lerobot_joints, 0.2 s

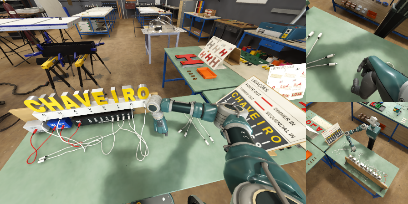R joints 64 40 -82 103 76 -103 -106, 450 -162 85, 38 -29 -88, -91 5 -41, 10, tips 17 29 106, 17 65 108, 6 44 74, -10 40 66, -21 39 59. Torso joints 765. Base. Head -11 46. Camera 133 -19 668, 68 -14 -72, -20 -98 0
{"j1.pos": 64.1, "j2.pos": 39.9, "j3.pos": -82.2, "j4.pos": 102.9, "j5.pos": 76.0, "j6.pos": -102.6, "j7.pos": -105.9, "grip.pos": 11, "thumb_x.pos": 17.0, "thumb_y.pos": 29.2, "thumb_z.pos": 106.3, "index_x.pos": 17.5, "index_y.pos": 65.3, "index_z.pos": 107.8, "middle_x.pos": 6.2, "middle_y.pos": 43.7, "middle_z.pos": 73.8, "ring_x.pos": -10.0, "ring_y.pos": 39.9, "ring_z.pos": 66.0, "little_x.pos": -21.4, "little_y.pos": 39.2, "little_z.pos": 59.4, "t1.pos": 765.3, "forward.pos": 0.0, "left.pos": 0.0, "turn_left.pos": 0.0, "pan.pos": -11.5, "tilt.pos": 45.8}

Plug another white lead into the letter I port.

{"j1.pos": 56.4, "j2.pos": 42.0, "j3.pos": -70.2, "j4.pos": 96.0, "j5.pos": 80.6, "j6.pos": -100.0, "j7.pos": -95.9, "grip.pos": 11, "thumb_x.pos": 16.6, "thumb_y.pos": 28.9, "thumb_z.pos": 106.7, "index_x.pos": 17.1, "index_y.pos": 65.4, "index_z.pos": 107.7, "middle_x.pos": 6.2, "middle_y.pos": 44.1, "middle_z.pos": 73.6, "ring_x.pos": -10.3, "ring_y.pos": 40.1, "ring_z.pos": 65.1, "little_x.pos": -21.0, "little_y.pos": 39.2, "little_z.pos": 59.0, "t1.pos": 763.6, "forward.pos": 0.0, "left.pos": 0.0, "turn_left.pos": 0.0, "pan.pos": -11.4, "tilt.pos": 45.8}
